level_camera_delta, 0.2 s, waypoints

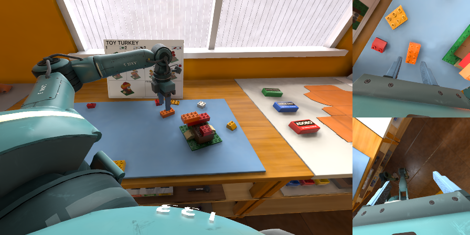R 454 116 -20, 0 100 0, 79 0 -61, 110. L -52 348 484, 0 100 0, 54 0 -84, 48. Base. Head 38 41. Camera 417, 0 66 75, 100 0 0

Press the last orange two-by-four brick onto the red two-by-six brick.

R500500500 L501508500500500500500 B500500500 E500500
